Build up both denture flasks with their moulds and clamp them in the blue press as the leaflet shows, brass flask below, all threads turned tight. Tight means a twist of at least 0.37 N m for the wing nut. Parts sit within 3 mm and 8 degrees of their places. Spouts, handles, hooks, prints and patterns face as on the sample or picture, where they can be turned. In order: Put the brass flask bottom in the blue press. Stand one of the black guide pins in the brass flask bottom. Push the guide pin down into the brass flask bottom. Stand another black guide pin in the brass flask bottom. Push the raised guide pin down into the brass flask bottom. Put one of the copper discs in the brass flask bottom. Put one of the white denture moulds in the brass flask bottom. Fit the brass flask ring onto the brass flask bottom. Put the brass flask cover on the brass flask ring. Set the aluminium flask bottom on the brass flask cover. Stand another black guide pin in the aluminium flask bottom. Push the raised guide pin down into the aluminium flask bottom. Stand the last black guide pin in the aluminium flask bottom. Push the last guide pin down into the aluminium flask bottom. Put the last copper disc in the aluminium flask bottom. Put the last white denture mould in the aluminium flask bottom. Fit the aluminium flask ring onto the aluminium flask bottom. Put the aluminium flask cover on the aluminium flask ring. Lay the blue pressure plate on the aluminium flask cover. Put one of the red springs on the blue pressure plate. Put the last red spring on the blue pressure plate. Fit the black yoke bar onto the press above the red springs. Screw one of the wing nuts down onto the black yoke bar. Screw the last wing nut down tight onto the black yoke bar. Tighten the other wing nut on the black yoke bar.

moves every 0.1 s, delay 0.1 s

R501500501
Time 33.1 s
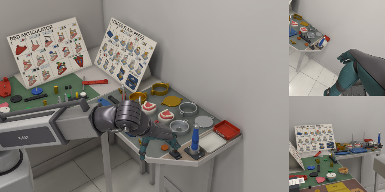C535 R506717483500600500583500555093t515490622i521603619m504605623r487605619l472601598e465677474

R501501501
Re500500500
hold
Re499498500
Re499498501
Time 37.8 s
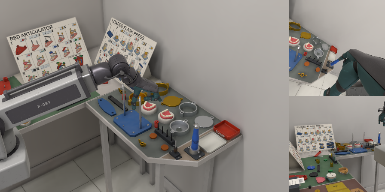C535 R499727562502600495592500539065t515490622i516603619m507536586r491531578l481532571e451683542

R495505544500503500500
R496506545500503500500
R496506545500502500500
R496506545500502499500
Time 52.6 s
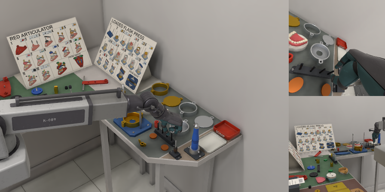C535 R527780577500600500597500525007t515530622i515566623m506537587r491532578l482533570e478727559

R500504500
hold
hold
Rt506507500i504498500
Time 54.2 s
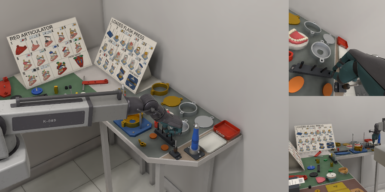C535 R527782577500600500597500525000t520538623i521554621m506537587r491532578l482533570e478729559

hold
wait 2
R501497500
R501493500
R500490500
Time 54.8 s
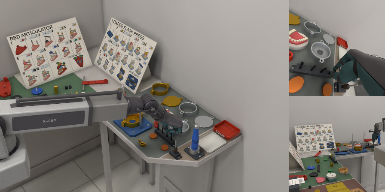C535 R527781577500600500597500525000t520538623i520554621m506537587r491532578l482533570e478729559

R500487500
R501482500
R501476500
R499465501
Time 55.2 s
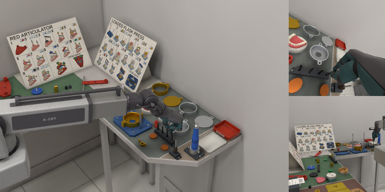C535 R527775577500600500597500525000t519538623i520554621m506537587r491532578l482533570e478724559

R497455505500499500500
R491453513500497501500
R484457523500494501500
R477469533500492500500
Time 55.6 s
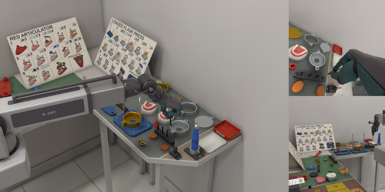C535 R524757581500600500596500528000t519538623i520554621m506537587r491532578l482533570e476710560

R472482540500490500500
R468493544500489500500
R468500544501489500500
R467504544501489500500
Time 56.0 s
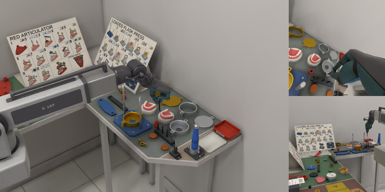C535 R512750597501600500591500542000t519538623i520554621m506537587r491532578l482533570e467702570

R468506544500489500500
R469513543500489501500
R473523538501490501500
R480534528501492501500
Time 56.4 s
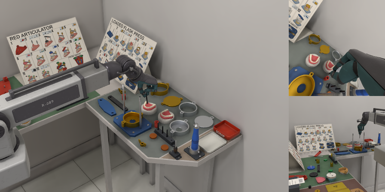C535 R498754615501600499583500555000t519538623i520554621m506537587r491532578l482533570e457704582

R488541517500495500500
R495535507
R498526503
R501513500
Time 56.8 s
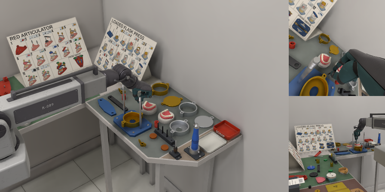C535 R493769622501600499580500560000t519538623i520554621m506537587r491532578l482533570e453716588

hold
R501500499
hold
R501500499500500501500
R502501500500500505500
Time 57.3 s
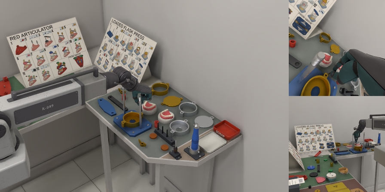C535 R493771622501600500580500560000t519538623i520554621m506537587r491532578l482533570e453719588

R503502501499500509500
R503503501
R502504500499500503500
R500505500
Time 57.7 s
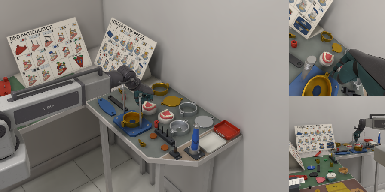C535 R494772622492600499580507560000t519538623i520554621m506537587r491532578l482533570e458719589

R500506500500500500500
R501506500
R501505500
hold
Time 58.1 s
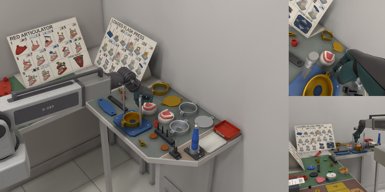C535 R494774622492600498580507560000t519538623i520554621m506537587r491532578l482533570e458720589

hold
R501501499
hold
hold
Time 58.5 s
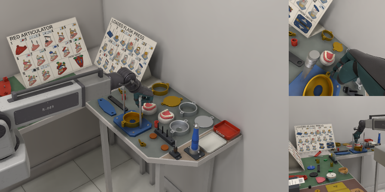C535 R494775622492600498580507560000t519538623i520554621m506537587r491532578l482533570e458721589

hold
Rt501500500i501501500
Rt500501500i500501500r500500499
Rt500499500r500500499
Rr500500501
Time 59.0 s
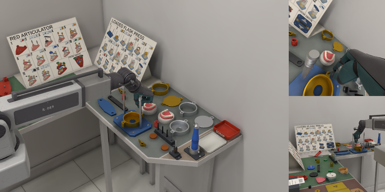C535 R494775622492600498580507560000t520537623i520555621m506537587r491532578l482533570e458721589

Ri499500500r500500501
Rt500499500i500501501r500500499
Rt500495499i500505501r500500499
Rt498493499i498509501
Rt497491499i497510501
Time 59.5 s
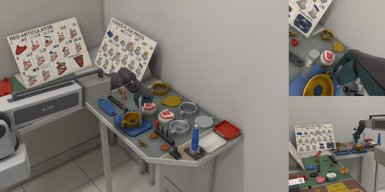C535 R494775622492600498580507560000t519535623i520557622m506537587r491532579l482533571e458721589

Rt497491500i497510501
Rt497495500i497506500r500499499
Rt498498500
hold
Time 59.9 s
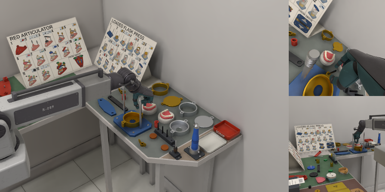C535 R494775622492600498580507560013t516525622i516569623m506537587r491532579l482533571e458721589

hold
hold
R494502500501500497500
R487504501502500495500
R486507501502500494500
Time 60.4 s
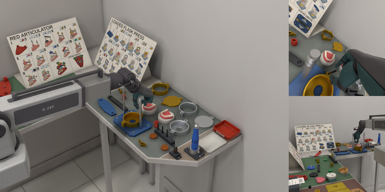C535 R493775622493600499580506560013t515525622i515569623m506537587r491531578l482533571e456721589

R491509500501500496500
R496507500501500498500
hold
hold
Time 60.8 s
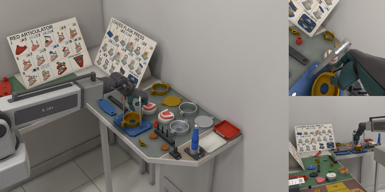C535 R488778623500600501580500560013t515525622i515569623m506537587r491531578l482533571e449725588

hold
R501501500
R501503500
R501504500
R501504500
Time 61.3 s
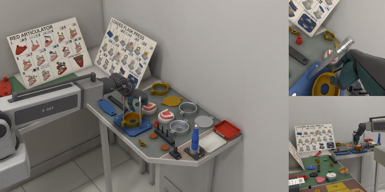C535 R488779623500600501580500560013t515525622i515569623m506537587r491531578l482533571e449726588

R501504500
R501504500
R501505500
R501507500
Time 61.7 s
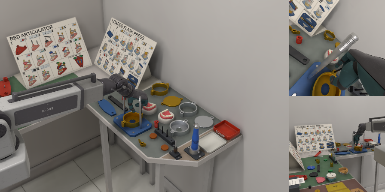C535 R489780623500600501580499560013t515525622i515569623m506536586r491531578l482533571e449727588

R501508500
R501508500
R501507500m499500501
R501507500
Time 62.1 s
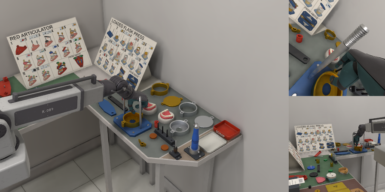C535 R489782623500600501580499560013t515525622i515569623m506536586r491531578l482533571e450729588

R501507500
R500509500
R500511500m500501504
R501513499m500502505
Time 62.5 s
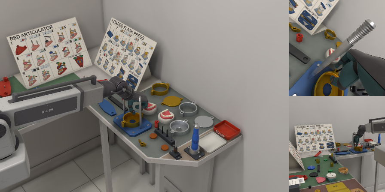C535 R489783623501600501580499560012t515525622i515569623m506535582r491531578l482533571e449730588

R501514499m500502506
R500515499m500502507
Rm500502509
R500514499m500502511
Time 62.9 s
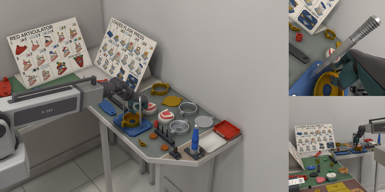C535 R489784623502600501580498560012t515525622i515569623m507535576r491531578l482533571e449730589

Rm500503514
Rm499504515
Rm499504517
R499509499t500503500m499503513
R499499499t500505500i500498500m499502510
R500484499t500504500
